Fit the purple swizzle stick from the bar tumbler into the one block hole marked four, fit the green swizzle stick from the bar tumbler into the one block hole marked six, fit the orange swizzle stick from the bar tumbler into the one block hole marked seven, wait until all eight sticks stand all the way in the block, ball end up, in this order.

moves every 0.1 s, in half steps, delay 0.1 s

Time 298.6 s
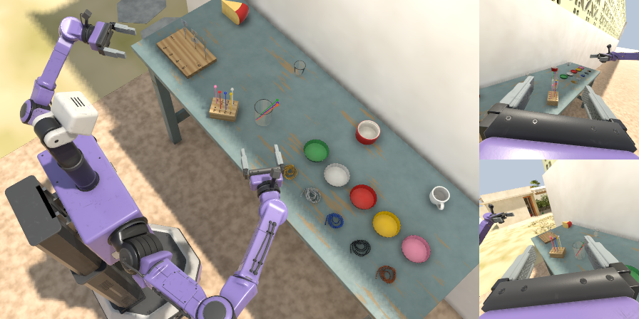C562 R509801413484507599599505515094e480786284 L399793515597507476476506403094e306837471

hold
R499506508498502500500
R500516522496504501500
R502532546490508500500
R501550571486514500500
R503566593480518499500
R501578607478522500500
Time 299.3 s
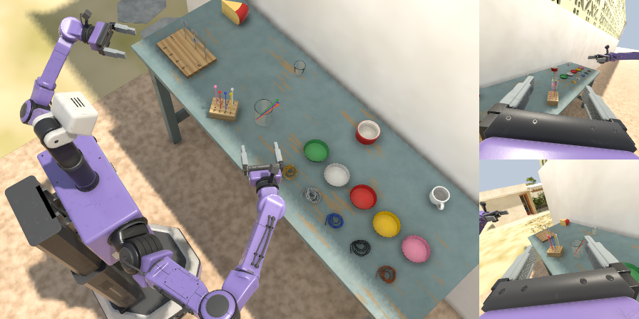C562 R510807420489512599599505510094e484783292 L399793514597507476476506403094e306837471

R501584615476524500500
R499588618474526500500
R501588619474526500500
R501588617474526500500
R501586617474524500500
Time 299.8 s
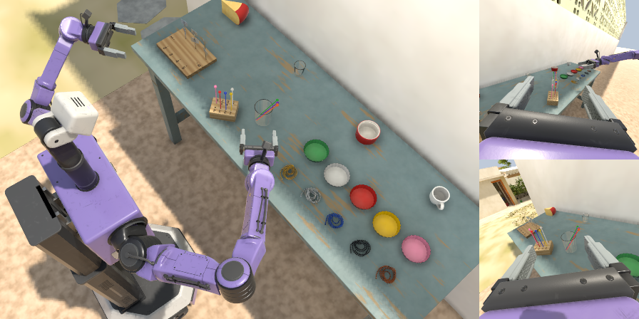C562 R510822441503528596600506495094e492782310 L399793515597507476476506403094e306837471

R499586618476524500500
R501584615476524500500
R504586611476524500500e490508650
R509584602478524500500
R515584591478522500500
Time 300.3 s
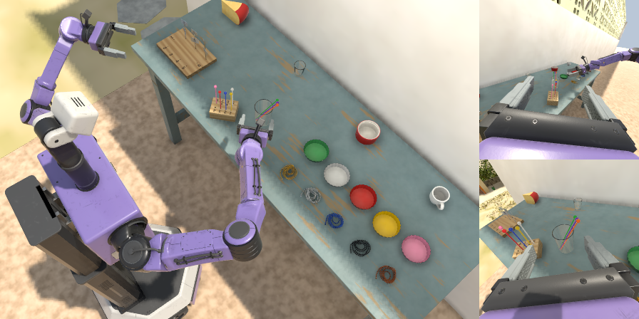C562 R511841467519545587597504477094e495786344 L399793515597507476476506403094e306837471

R518572572482518499500
R519556554486514498500
R513536532
R509518517496506499500
hold
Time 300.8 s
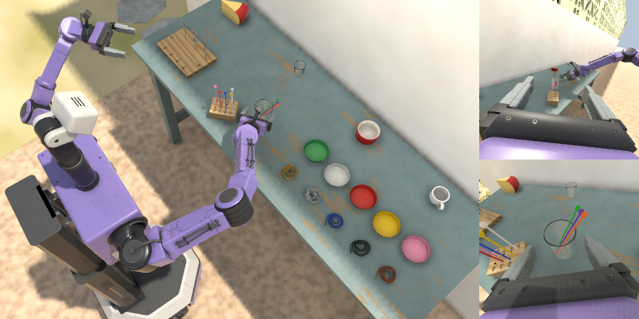C562 R514853479527554579594501467094e490788360 L399793515597507476476506403094e306837471

hold
hold
R505506507
R509516519
R516528534
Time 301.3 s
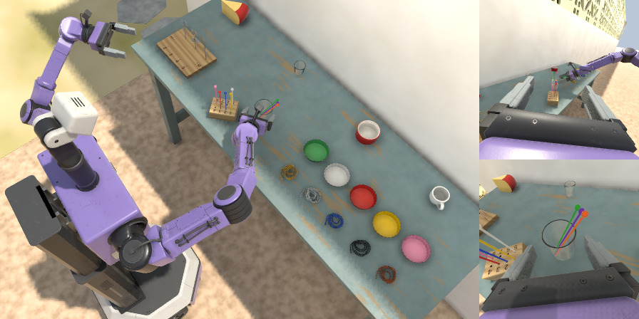C562 R514854481529555579594500466094e489789362 L399793515597507476476506403094e306837471

R518536546
R520536547
R517532544
R514526536
R511518529
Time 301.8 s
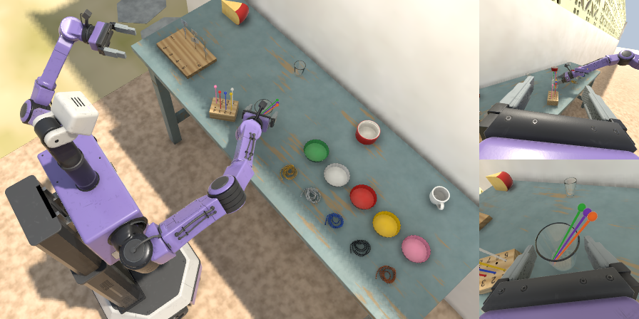C562 R518861489529555579594500466094e483794374 L399793515597507476476506403094e306837471

R507510519
R504504512
hold
R502498502500500500473
hold
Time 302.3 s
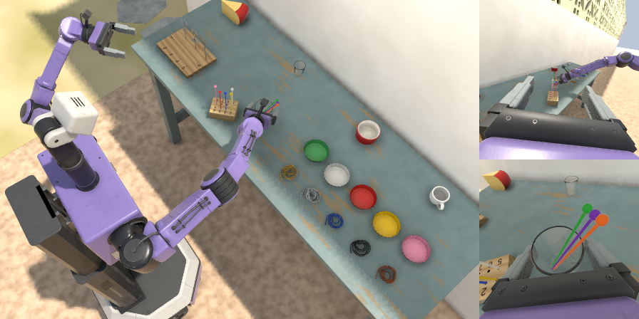C562 R519863492529555579594500466091e479795378 L399793515597507476476506403094e306837471

hold
hold
hold
hold
R493498493500510500500e520514476
R490492486500522500500e529518469
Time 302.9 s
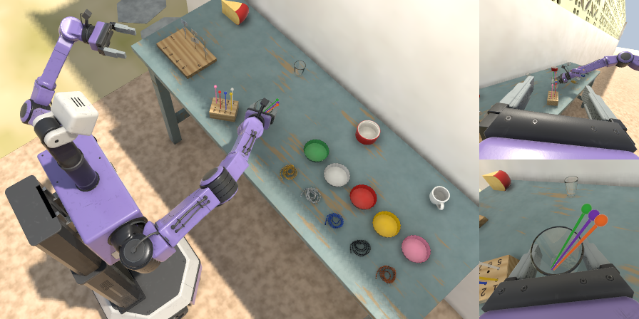C562 R519863492529555579594500466076e479795378 L399793515597507476476506403094e306837471

R484490476500534500500e529512467
R483490470502542500500e517504481
R481490469502546500500
R479494469502546500500
R482498475502538500500
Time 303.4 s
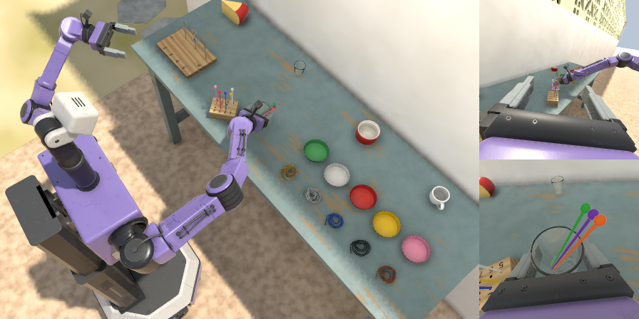C562 R516862487547555569583500444076e483795374 L399793515597507476476506403094e306837472

R487506482502526500517
R494506489500516498500
R497506494
hold
R500502500500500500500
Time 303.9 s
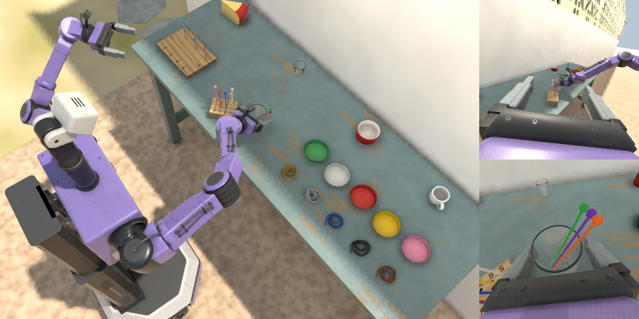C562 R514863484558554561573500431093e481795376 L399793515597507476476506403094e306837472

hold
hold
hold
R492488491
R483474481
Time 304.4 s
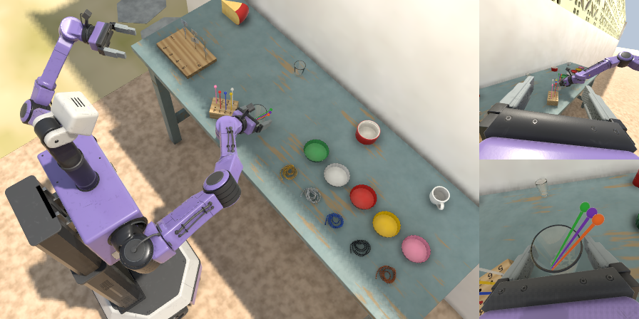C562 R514863484557554561573500432093e481795376 L399793515597507476476506403094e306837472

R472452468
R465440459501500504497
R469428460504496513500
R480424465508494523495
R496428476514490534500
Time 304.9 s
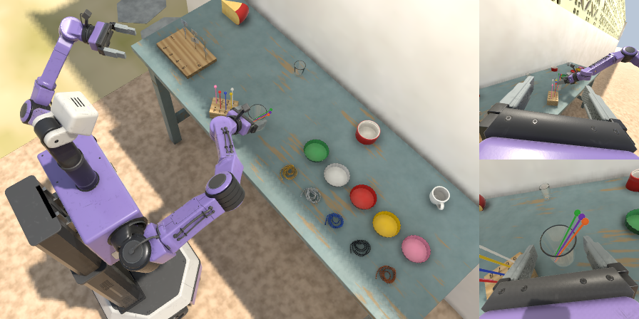C562 R508851477554556563574505433086e485784367 L399793515597507476476506403094e306837472

R508438487517488540495
R519446493517486544500
R526454496518484546493
R532462497520484545500
R540468497520486545490
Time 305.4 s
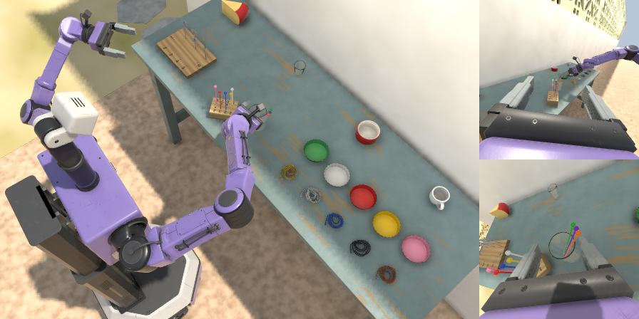C562 R510841475533561572574531441074e490783356 L399793515597507476476506403094e306837472

R546478497522486545500
R552486496522486545490
R558494495522486545500
R564500494520486545489
R566504493520486545500
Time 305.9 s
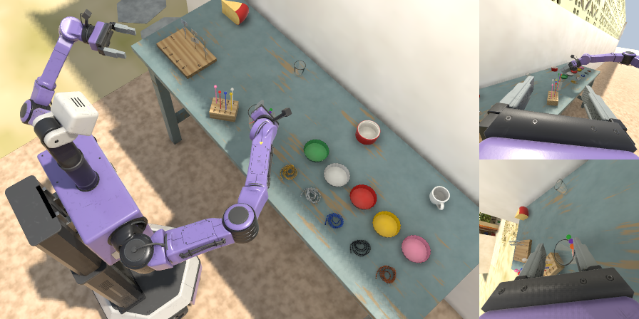C562 R521838475504556583563563455043e495798349 L399793515597507476476506403094e306837472

R562508492519484543493
R554508493519486540500
R546506495518488534500
R530504497
hold
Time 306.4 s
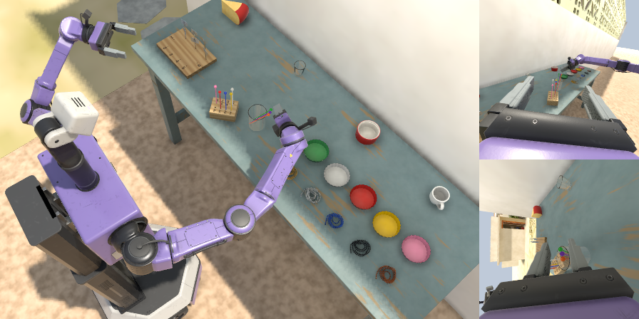C562 R532839473484545588548582467036e493810355 L399793515597507476476506403094e306837472

R504500499503500504500
hold
hold
hold
R491506506500500500496
R480514511500500500490
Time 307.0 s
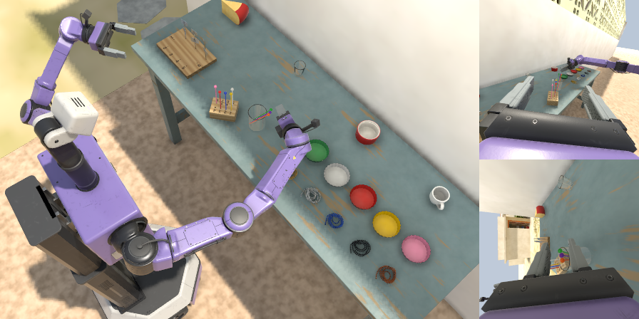C562 R533839473482542589545584469036e492811358 L399793515597507476476506403094e306837472

R466522518
R460526519
R462524518
R468520515
R481514509
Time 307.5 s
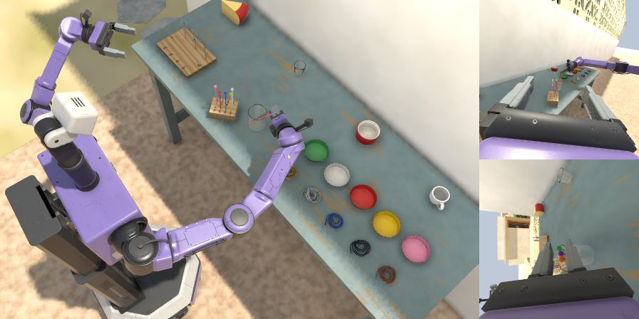C562 R526844477482542589545584469026e492814357 L399793515597507476476506403094e306837472

R488508504500500500497
R496502501500500500497
R500500500500500500477
hold
hold
